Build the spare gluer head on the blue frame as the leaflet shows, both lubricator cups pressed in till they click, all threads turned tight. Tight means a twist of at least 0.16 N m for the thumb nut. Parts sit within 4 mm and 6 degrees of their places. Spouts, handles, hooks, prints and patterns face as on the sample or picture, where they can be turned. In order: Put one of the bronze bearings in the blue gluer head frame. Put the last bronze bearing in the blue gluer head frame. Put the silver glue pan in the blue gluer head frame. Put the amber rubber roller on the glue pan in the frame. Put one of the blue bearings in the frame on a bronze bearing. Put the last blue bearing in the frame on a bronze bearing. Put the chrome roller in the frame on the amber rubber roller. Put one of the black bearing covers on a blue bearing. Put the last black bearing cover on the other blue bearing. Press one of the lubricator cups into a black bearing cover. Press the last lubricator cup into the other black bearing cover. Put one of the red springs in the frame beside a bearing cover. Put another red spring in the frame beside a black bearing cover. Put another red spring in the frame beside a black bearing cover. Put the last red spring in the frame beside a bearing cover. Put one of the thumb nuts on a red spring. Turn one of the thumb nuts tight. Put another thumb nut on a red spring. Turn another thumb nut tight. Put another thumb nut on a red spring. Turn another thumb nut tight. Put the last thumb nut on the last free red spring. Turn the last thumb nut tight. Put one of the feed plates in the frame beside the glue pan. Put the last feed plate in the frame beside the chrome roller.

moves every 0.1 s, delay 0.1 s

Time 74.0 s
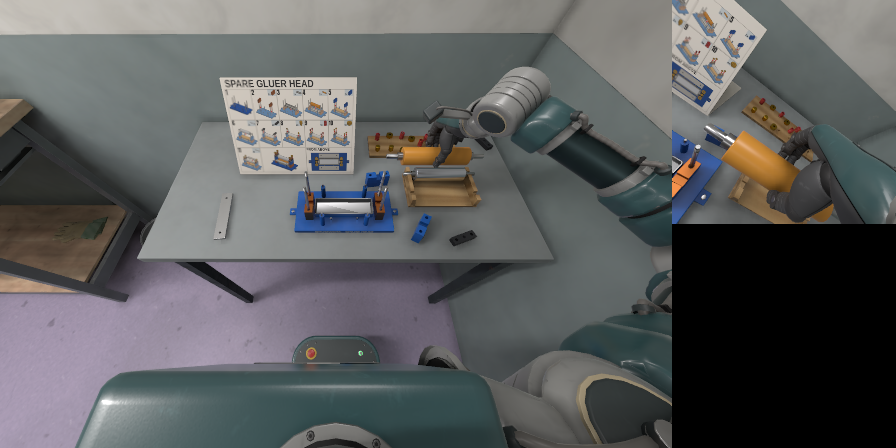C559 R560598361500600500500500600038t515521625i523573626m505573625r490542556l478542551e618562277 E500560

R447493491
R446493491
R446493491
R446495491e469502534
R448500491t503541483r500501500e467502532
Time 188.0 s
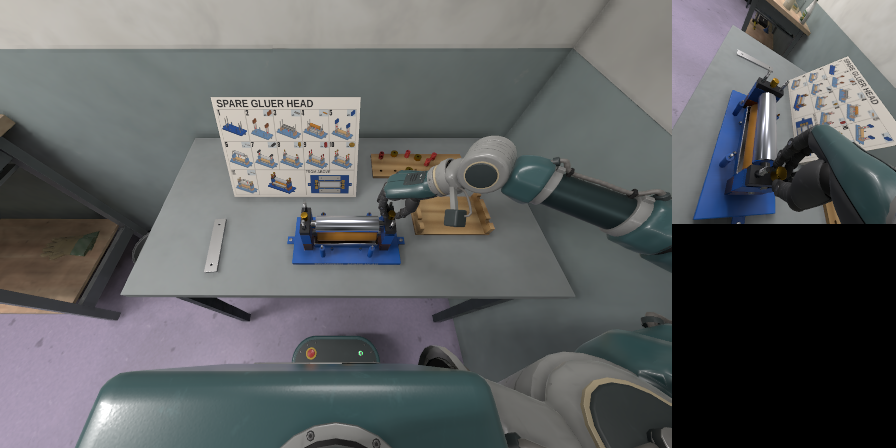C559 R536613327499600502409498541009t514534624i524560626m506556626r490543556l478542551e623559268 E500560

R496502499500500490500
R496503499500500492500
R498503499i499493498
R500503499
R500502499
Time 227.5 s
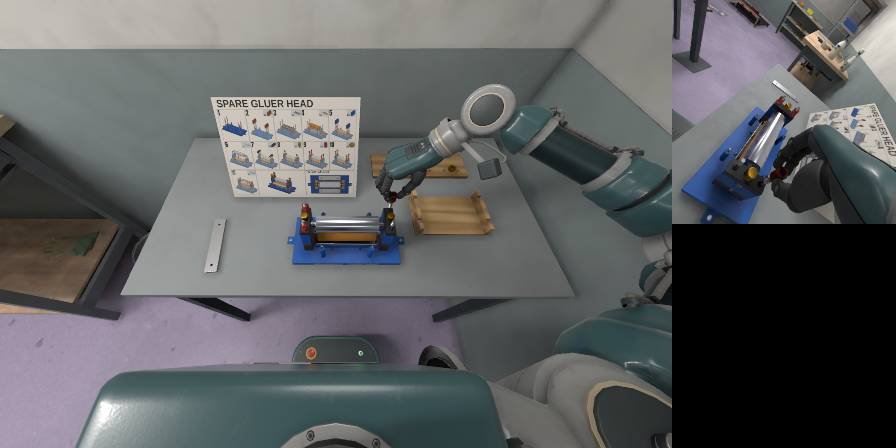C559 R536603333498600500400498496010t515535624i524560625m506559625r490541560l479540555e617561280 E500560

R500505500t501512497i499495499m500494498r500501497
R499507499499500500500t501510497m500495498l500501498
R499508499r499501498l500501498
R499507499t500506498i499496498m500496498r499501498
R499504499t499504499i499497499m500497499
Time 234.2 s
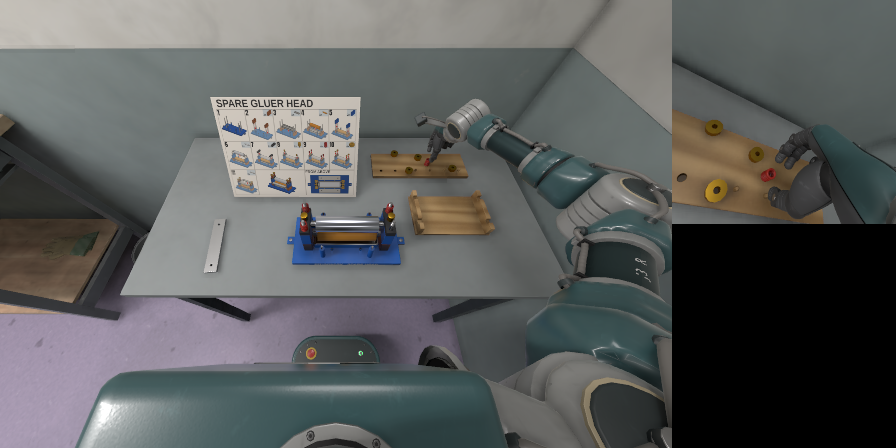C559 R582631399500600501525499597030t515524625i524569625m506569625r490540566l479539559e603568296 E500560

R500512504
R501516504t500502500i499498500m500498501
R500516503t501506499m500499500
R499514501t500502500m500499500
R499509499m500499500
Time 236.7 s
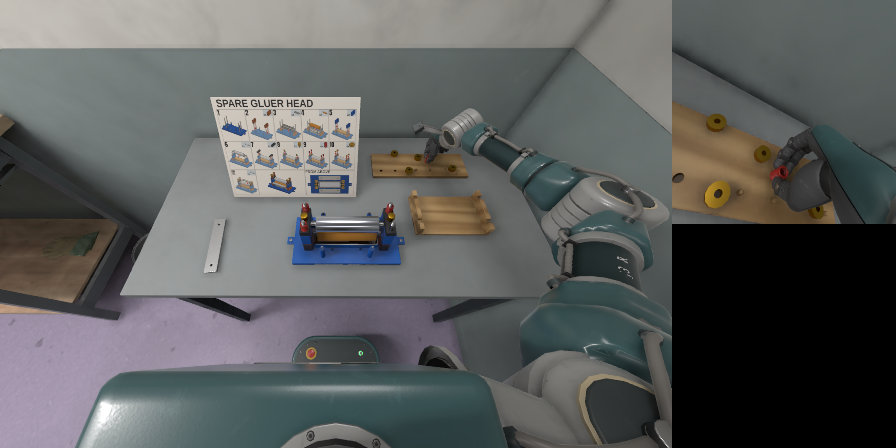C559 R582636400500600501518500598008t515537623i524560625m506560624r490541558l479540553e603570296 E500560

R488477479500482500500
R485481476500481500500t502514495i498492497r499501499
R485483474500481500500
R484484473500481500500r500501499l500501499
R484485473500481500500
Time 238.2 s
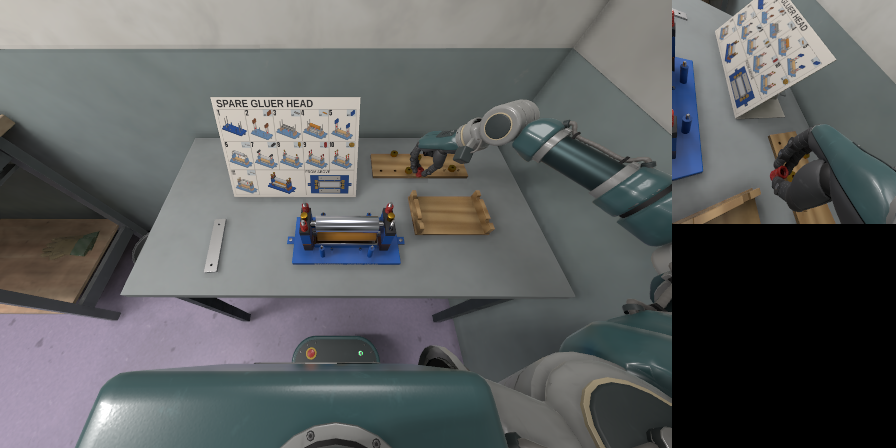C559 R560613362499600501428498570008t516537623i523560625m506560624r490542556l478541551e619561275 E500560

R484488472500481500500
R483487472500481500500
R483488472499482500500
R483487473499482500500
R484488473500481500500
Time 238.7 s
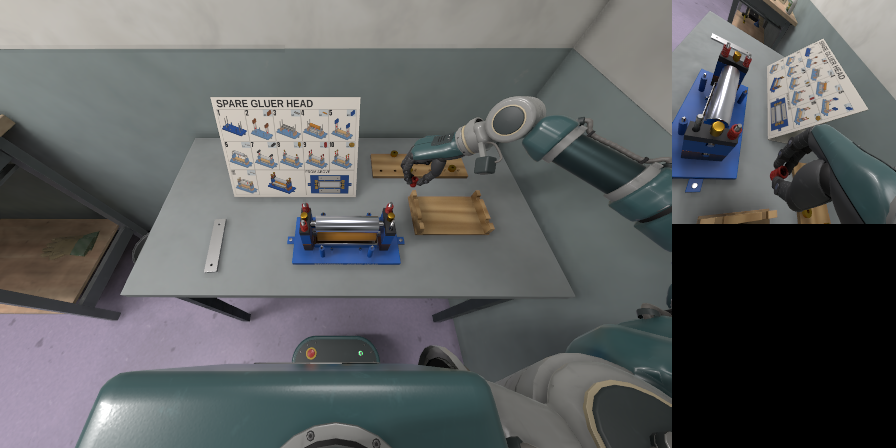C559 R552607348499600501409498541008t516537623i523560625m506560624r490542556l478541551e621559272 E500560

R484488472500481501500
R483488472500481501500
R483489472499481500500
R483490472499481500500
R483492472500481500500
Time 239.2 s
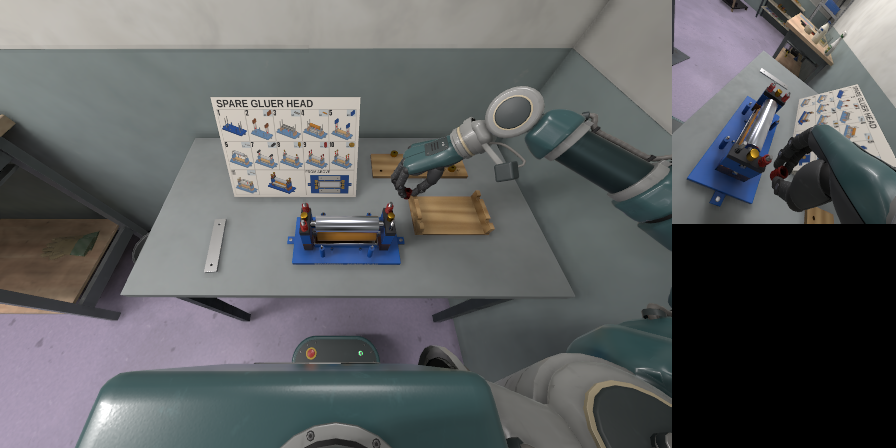C559 R544601334498600501400498508008t516537623i523560625m506560624r490542556l478541551e621559273 E500560

R484497473500481500500e498498505
R485503475499483500500
R489507482499487500500
R493510489500492500500
R497507495500496500500
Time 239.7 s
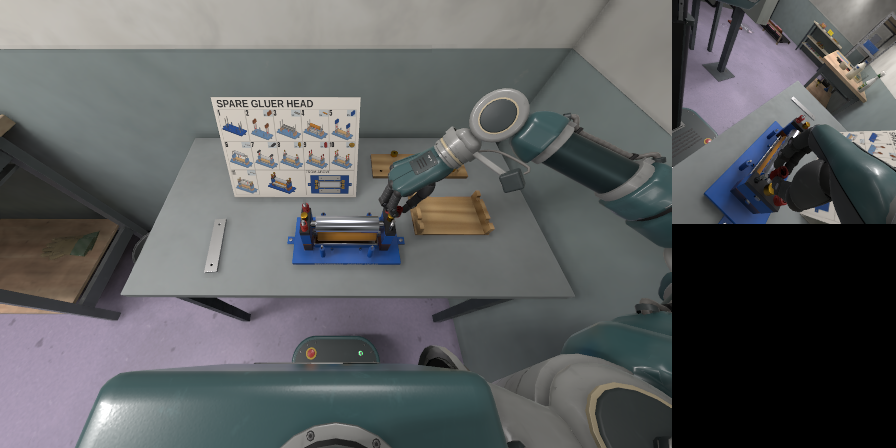C559 R537601321498600499403498477008t516537623i523560625m506560624r490542556l478541551e620559276 E500560

hold
hold
hold
R499501500
R500504500499501501500
R500506500
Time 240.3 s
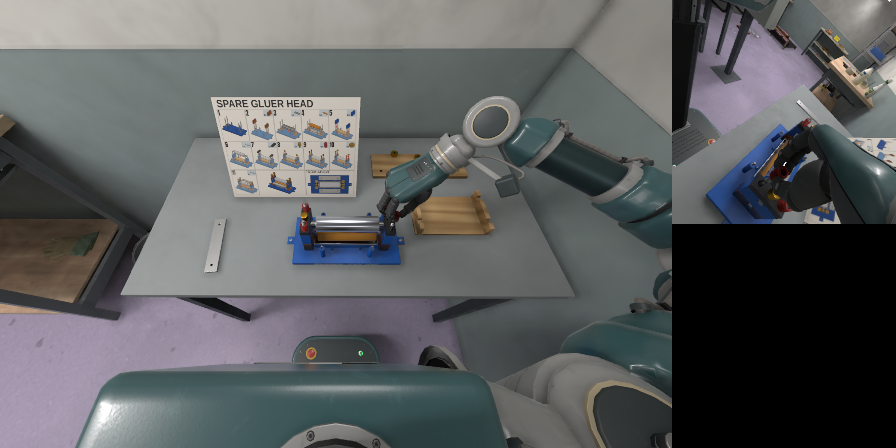C559 R536603320497600499403497474008t516537623i523560625m506560624r490542556l478541551e619560276 E500560

R500507499
R499507499
R499506499
hold
hold
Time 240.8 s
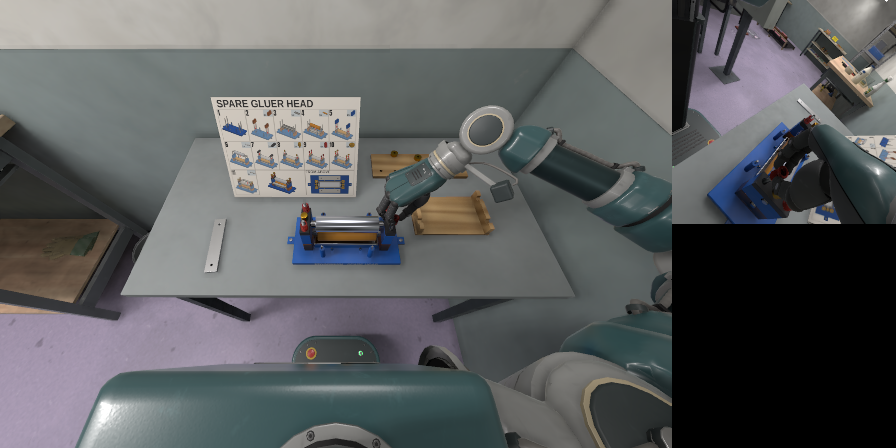C559 R537607320497600498403496475008t516537623i523560625m506560624r490542556l478541551e619561276 E500560

hold
R499505499
R499511499
R499516499
R499517499
R498513498
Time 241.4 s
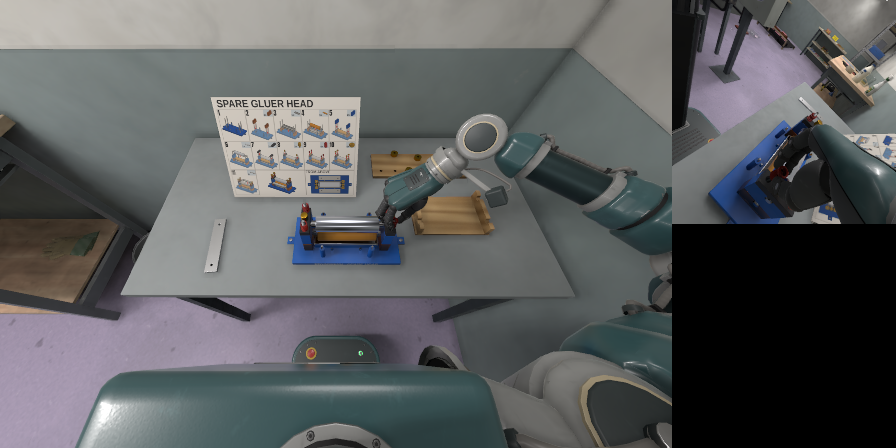C559 R537611320497600498403496475008t516537623i523560625m506560624r490542556l478541551e619562275 E500560

R498507499t501510497i499494498m500495498r500501500
R499502499t500503499i500498499m500498499
Rt500499500i500501500m500501500r500499500
Ri500502500r500499500
Rt500499500i500502500m500502500
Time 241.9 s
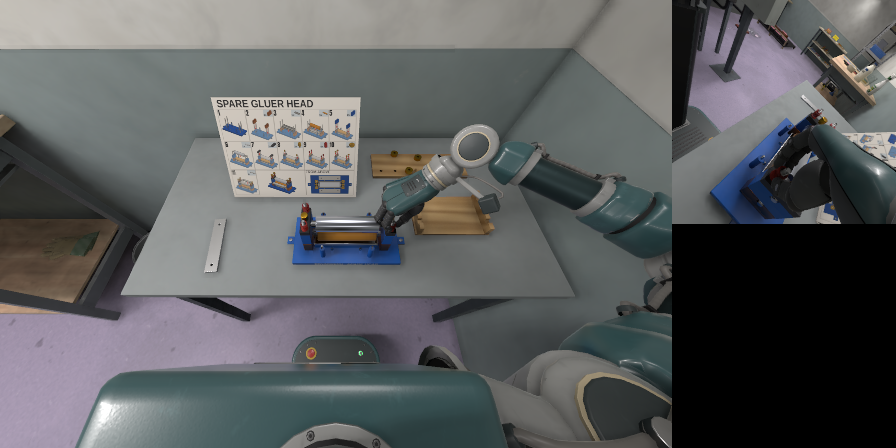C559 R536615320497600498403496475010t515535623i524560625m506560624r490542556l478541551e619564275 E500560

Rt500498500i500502500m500503500
Rt500493500i500506500m500506500r500500501l500499501
Rt500492500i500507500m500507500r500498503l500499503
Rt500493501i500505501m500505501r500499506l501498506
hold
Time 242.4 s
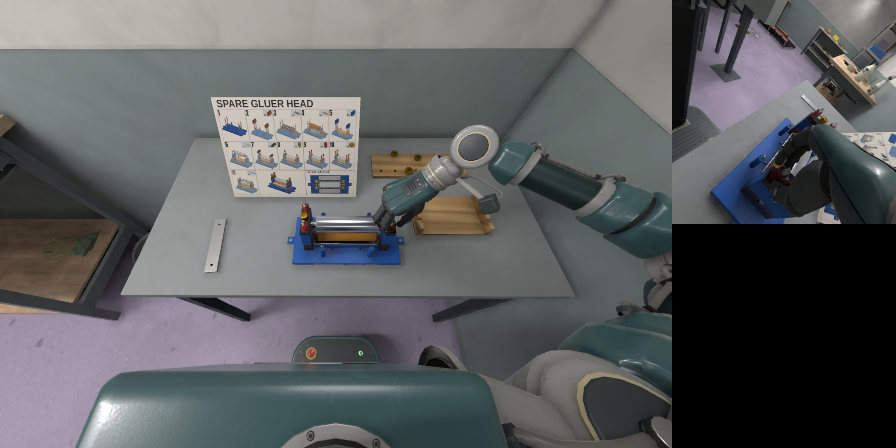C559 R536615320497600498403496475023t515529624i524567625m506567624r490541558l478541552e619564275 E500560

Rr500500503
Rt500499500r500500502l500500502
Rr500500502
Rr500500502l500500502
Rr500500502
R499498499
R499491499l500500501
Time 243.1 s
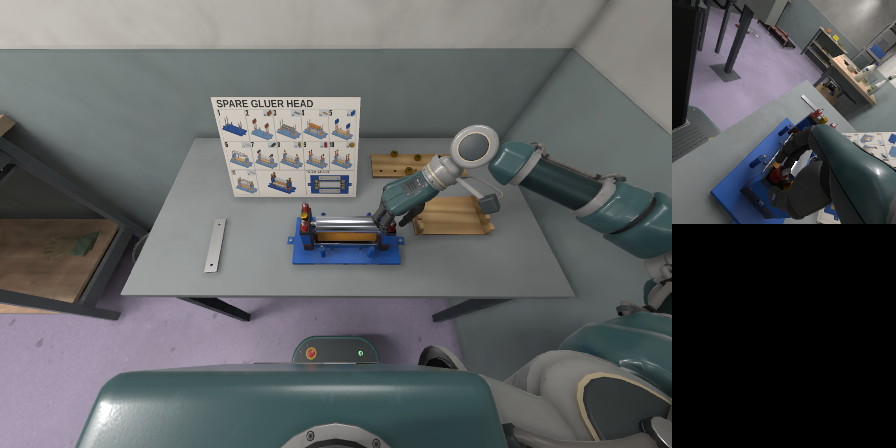C559 R536615320497600498403496475030t515525624i524569626m506569625r491540565l479539559e619564275 E500560

R500482500
R504474505501504500500
R510471511501509500500t500497500i500503500m500503500
R519480520500515499500t500496500i500504500m500504500
R526493528500518499500
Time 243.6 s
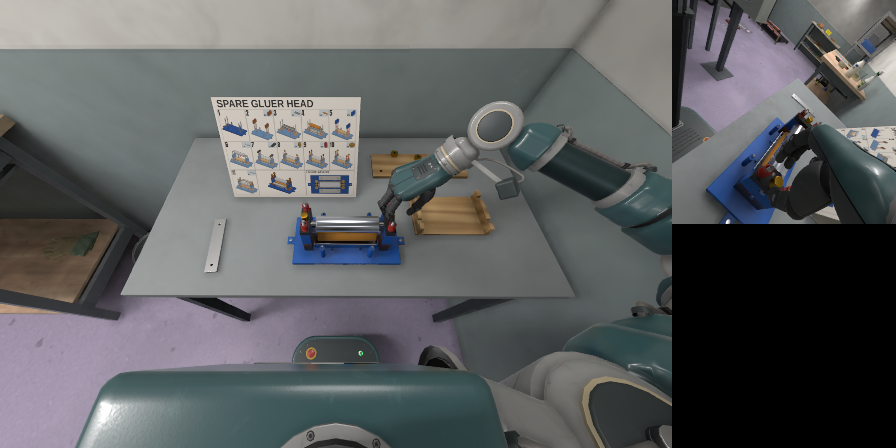C559 R540604324496600500402496483033t515523624i524571626m507571625r490540566l478539560e620561274 E500560

R530504532500519500500e505494490
R530509532500520500500
R530511532500520499500
R530512532500520499500
R530512532501519499500
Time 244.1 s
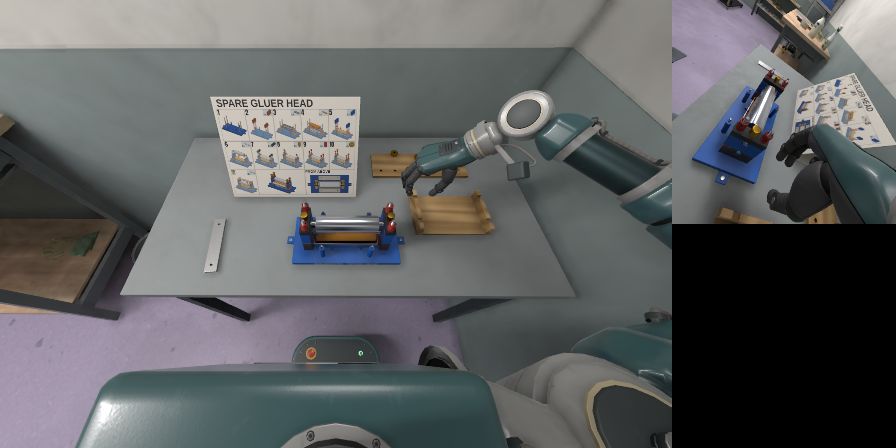C559 R555607341497600500402497518038t515521624i524573626m507573625r490540566l478539560e622558270 E500560

R529512532501519499500
R529512532501520499500
R529513532500520499500
R530513531500519499500
R530513532500519499500
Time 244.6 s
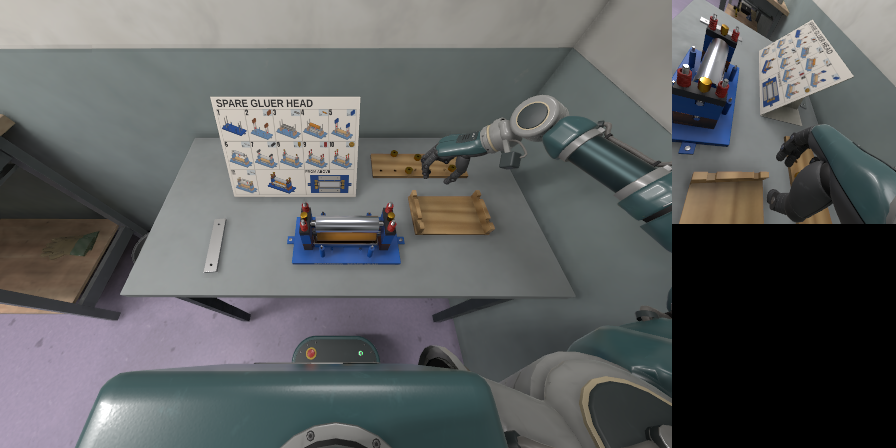C559 R571614358498600500414498551038t515521624i524573626m507573625r490540566l478539560e621560271 E500560

R530512532501520499500
R529512532501520499500
R529512532500519499500e492502514
R529513532500519499500
R529513532501520499500
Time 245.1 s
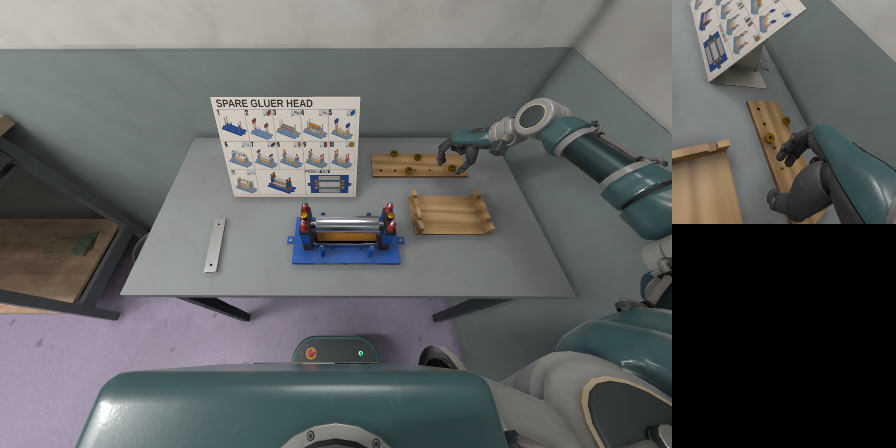C559 R587621376499600500437499578038t515521624i524573626m507573625r490540566l478539560e618563277 E500560

R528515530500520499500
R527519529500519500500
R523522526500518499500
R516522518501515499500
R508517510501510499500
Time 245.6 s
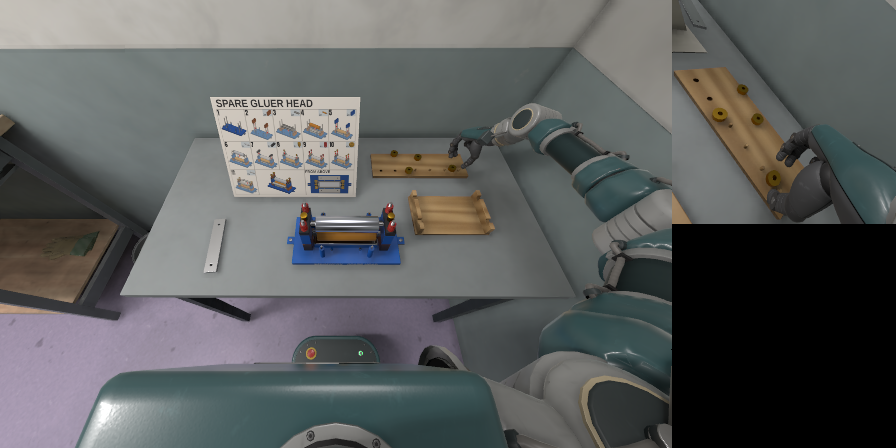C559 R602631391499600500467500594038t515521624i524573626m507573625r490540566l478539560e611566287 E500560

R503510503
hold
hold
hold
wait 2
R498498499500501500500
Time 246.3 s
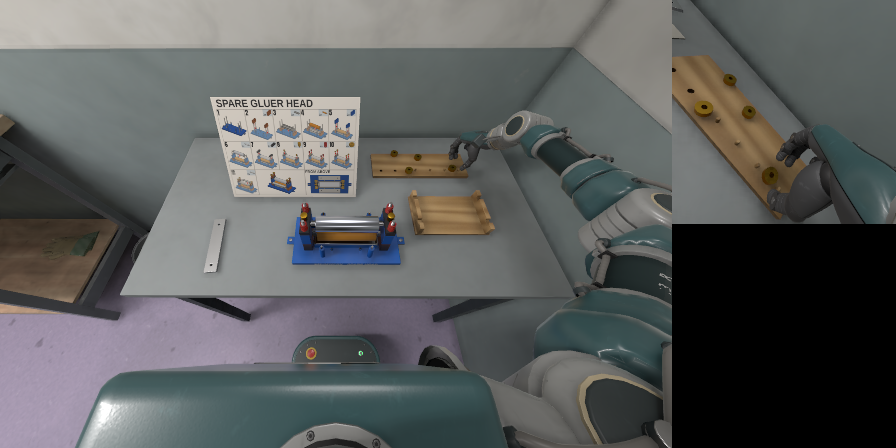C559 R603634393500600501473499596038t515521624i524573626m507573625r490540566l478539560e609569290 E500560

hold
R498498498500500500500
R498499498
hold
R499500499
R498504501
R498509503t500501500i500499500m500499500
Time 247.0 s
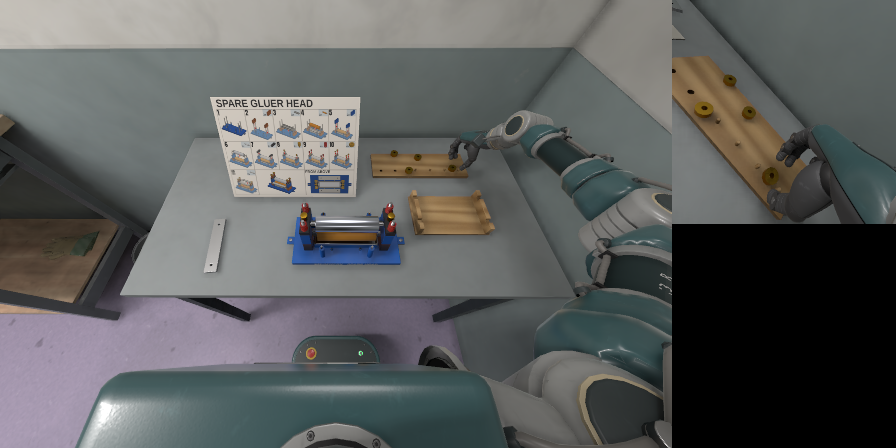C559 R603634393500600500473499596038t515521624i524573626m507573625r490540566l478539560e609569290 E500560

R498515504
R499518504
R498515502
R498509500
hold
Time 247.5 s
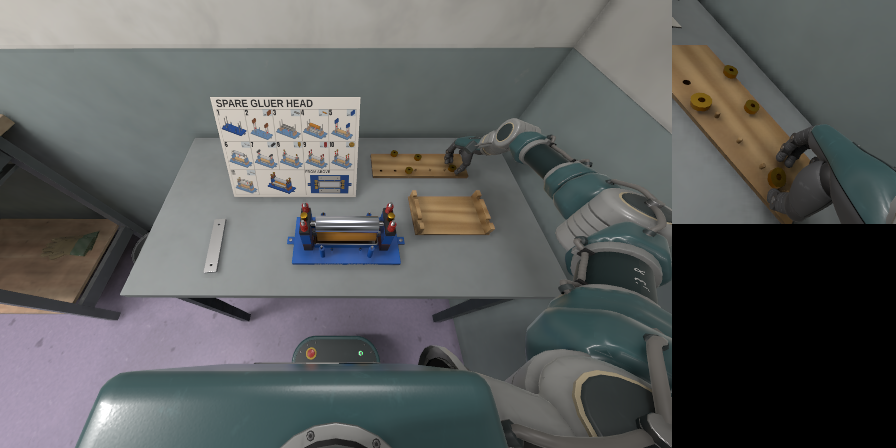C559 R603642396499600500473500596036t515521624i524572626m506572625r490540566l478539560e604573293 E500560

hold
hold
Rt500505500i500494500m500495500
hold
Rt500505500i500494500m500495500
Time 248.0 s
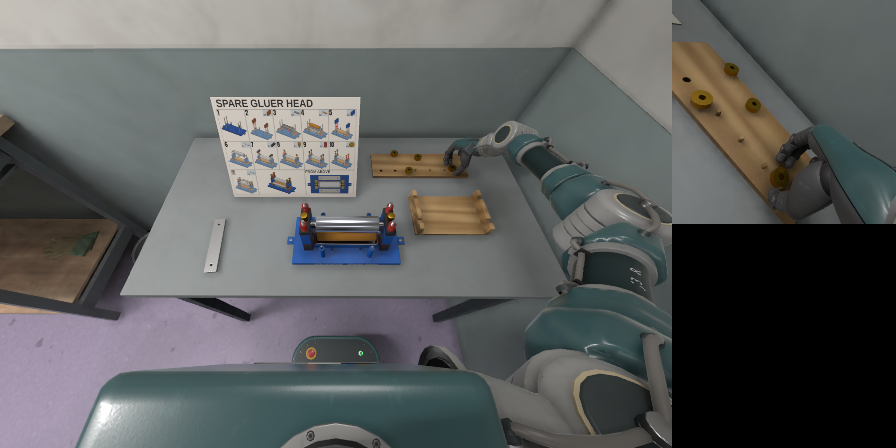C559 R603643396500600500473499596028t515525624i524568626m506568625r490540566l478539560e604573293 E500560

Rt500504500i500496500m500495500
Rt500502500i500498500m500499500
Rt501508498i499494498m500496498l501500499
Rt502521493i498488496m499490496r500500497l501500497
Rt503531487i498484494m499485493
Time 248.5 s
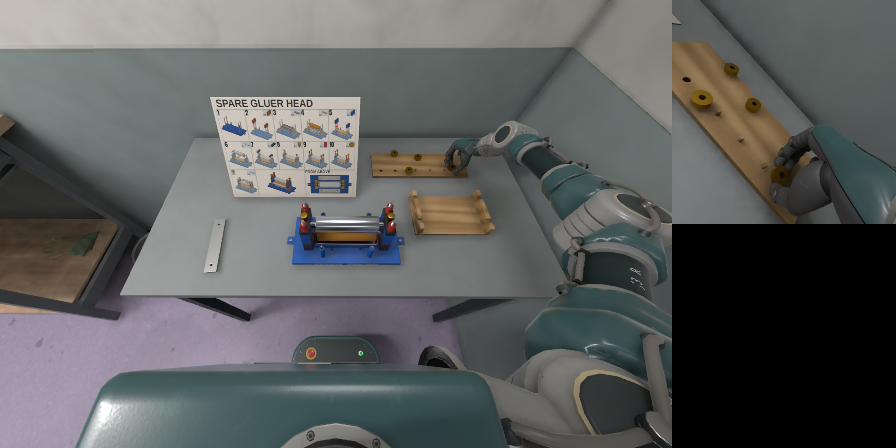C559 R603643396500600500473499596018t516530624i523562625m506564625r491540565l479539558e604573293 E500560

Rt503531487i498484494m499485494r500500497l501500497
Rt503529488r499500497l500500498
Rt502527489i497486495m500486494l500500498
Rt502521493i497489497m500489496r500500497l500500498
Rt501513496i498493498m500493498l500501498
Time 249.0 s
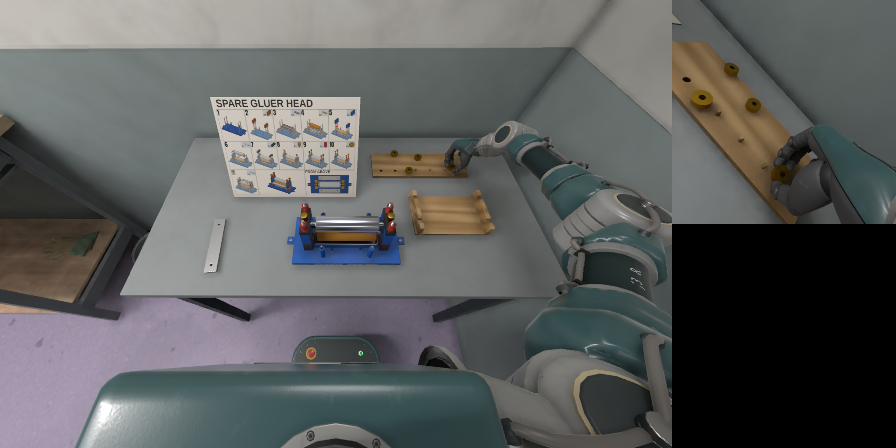C559 R603643396500600500473499596016t515531623i524561625m506563625r490540560l479539555e604573293 E500560

R499496498t500505499i499497499m500497499r500501497l500501498
R499492497t500503499i500497499m500498499l500501498
R499485489t500502499i500498499r500501499l500501499e511490491
R499480477m500498499r500501501l500501500e522484479
R499480470t500506499l500500501
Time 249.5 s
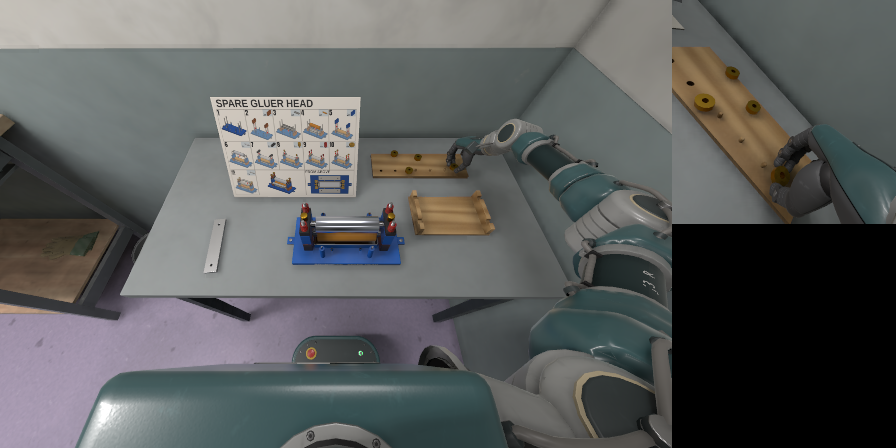C559 R603639393500600500473500596019t515529624i524562625m506564625r490541557l478541552e607571291 E500560

R499488470t501512497i499495499m500495498
R498494479t502520494i498491498m500491497
R498498489t502524491i498488496m500488495r500501499l501500499
Rt501521493i498489496m500489496r500501498l500501499
R499499499t501517495i498490497m500491497l500501498
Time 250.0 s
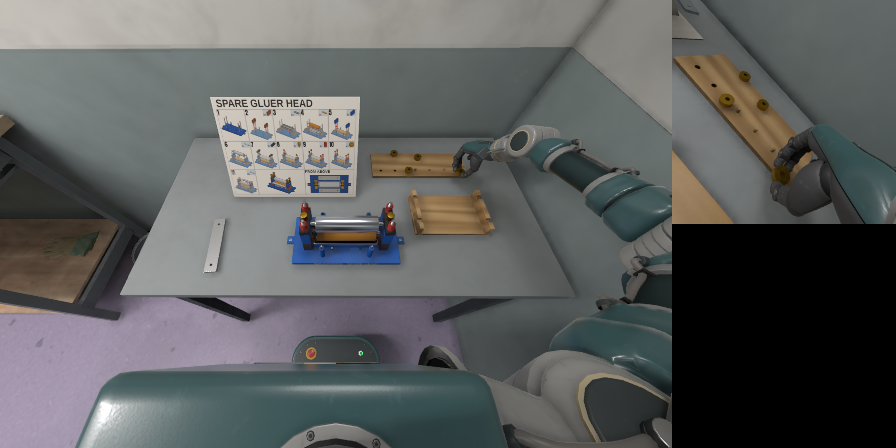C559 R603635383500600501473499596017t515531623i524561625m506564625r490542558l478541552e616566280 E500560

Rt501514496i499492498m500492497r499501498
Rt501511497i499494498m500494498
Rt501508498i499496499m500495498
R500499499t500506499i499497499m500496499
Rt500505499i499498499m500497499r500499501l501500501
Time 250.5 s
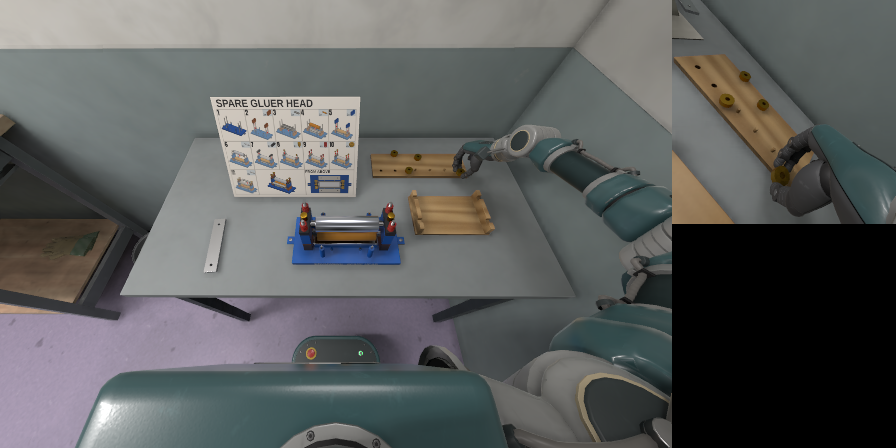C559 R603635383500600500473500596018t515529624i524561625m506564625r490543556l478542551e616566280 E500560

Rt500504499i500499499m500498499r500499502l501499502
Rt500503499i500499500r500499503l501499503
Rr500499503
Rt501507499i499497500m500496499
R499496499t501509498i499496499r500500499l500500499e499497502
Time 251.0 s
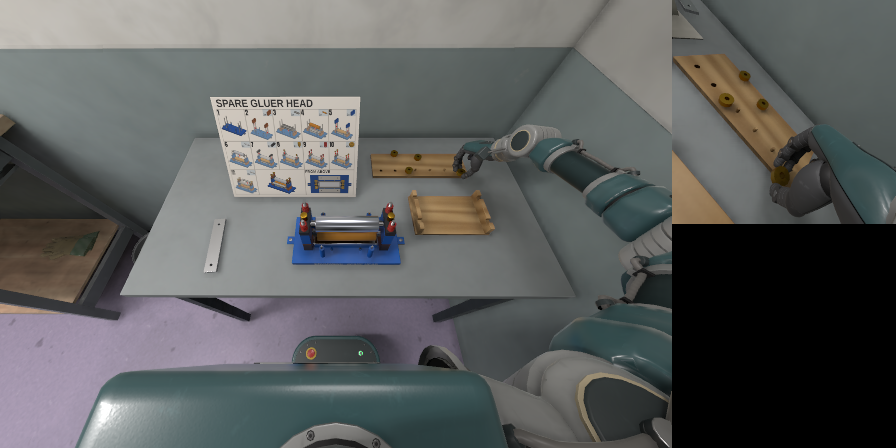C559 R603635383500600500473500596019t515529624i524562626m506564625r490542560l479541554e616566280 E500560

R499491499m500495499r500501498e499492502
R499484499t500506499m500496499r500501498e499487501
R498479499t500504499i500498499m500497499e499483501
R498474499t500504499r500499501l501500501e499480500
R499473499t500503499i500499500m500498499r500499502l501500502e499478501
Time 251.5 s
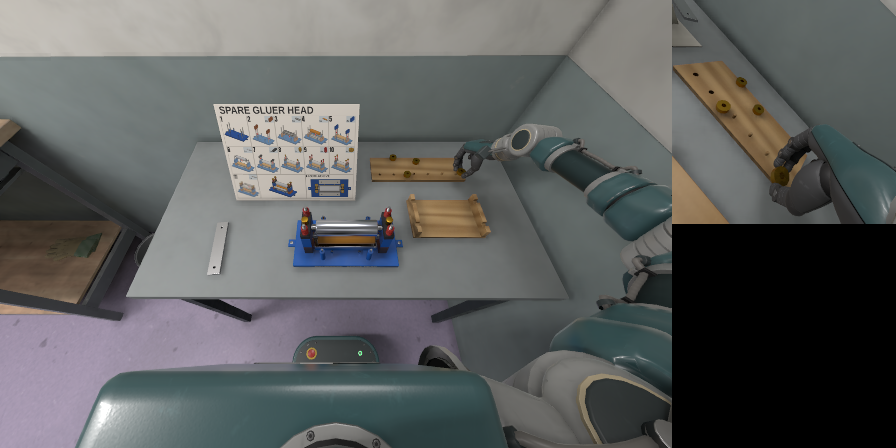C559 R603634383500600500473499596019t515529624i524561625m506564626r490542558l478541553e616567280 E500560

R499474498r500499503e499478501
R499476498l500499502e499478501
R498475499r500499502l500499502e499477501
R498475499t500502500e499478502
R498477499r500500502l501500501e499479502
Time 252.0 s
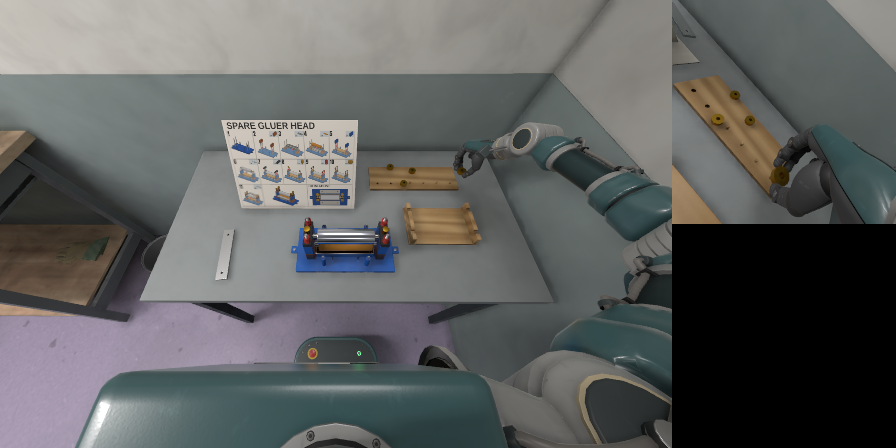C559 R603633383500600500473499596020t515528624i524562626m506564625r490541562l478540556e616567280 E500560

R499480498l501500501e499481502
R499479499m500499500e499482502
R499480499t501503499l500500501e499483501
R498481499e498483501
R498479499r500500501e498481501
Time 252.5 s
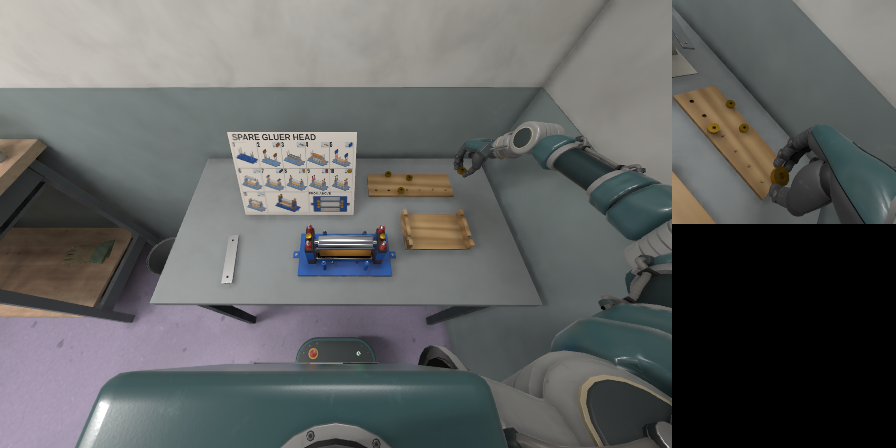C559 R603633383500600500473500596020t515528624i524562626m506564626r490541563l479539557e616566280 E500560

R498476499t500502500e499479502
R499479498e499481501
R499479498e499481501
R499478498e499480501
R498477499e499480502
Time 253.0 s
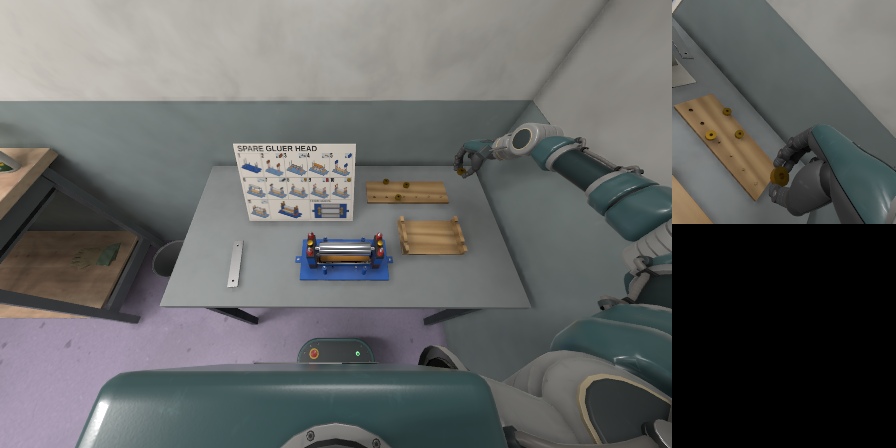C559 R603634383500600500473500596020t515528625i524562626m506564626r490541564l479539558e616566280 E500560

R498481499e498482502
R499486499e497484503
R499492499
hold
hold
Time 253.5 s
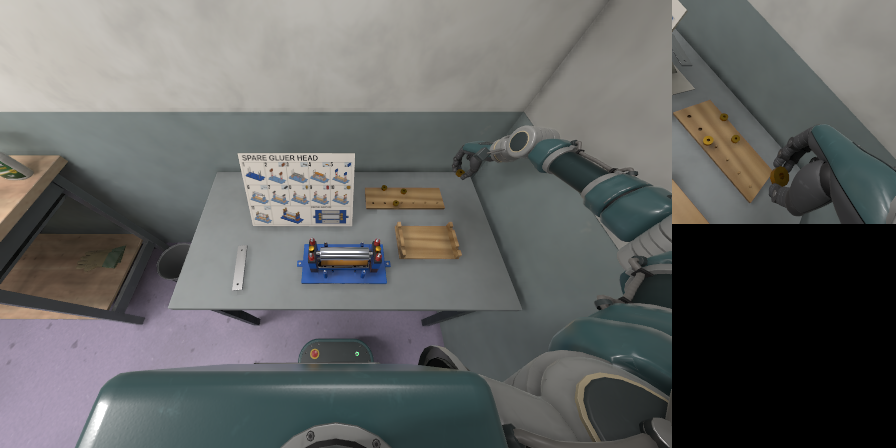C559 R603636383500600500473499596020t515528625i524562626m506564626r490541564l479539558e616566280 E500560

R499498498
hold
hold
B502504500
B508515500
B517529500
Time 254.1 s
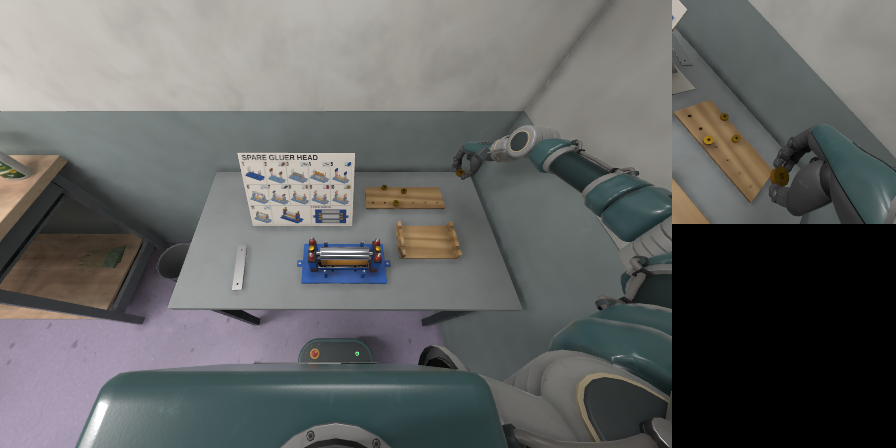C559 R603635383499600500473499596020t515528625i524562626m506564626r490541564l479539558e615566280 E500560

B524542500
B528549501
B528549501
B525543500
B519533500
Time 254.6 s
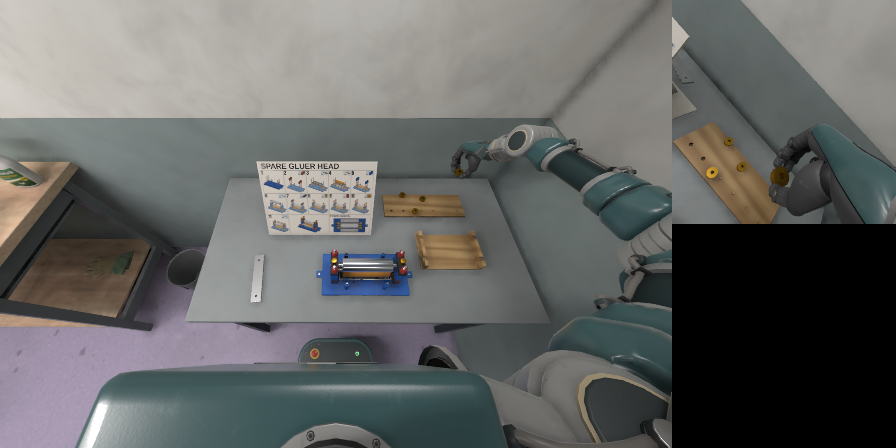C559 R602635383500600500473500596020t515528625i524562626m506564626r490541564l479539558e616566280 E500560

B511519500
hold
hold
hold
hold
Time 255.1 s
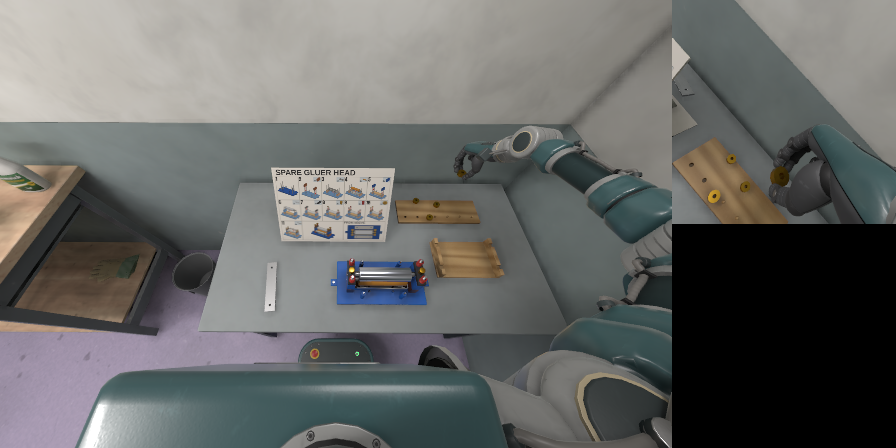C559 R604635382500600500473499596020t515528625i524562626m506564626r490541564l479539558e617566279 E500560

hold
hold
hold
hold
hold
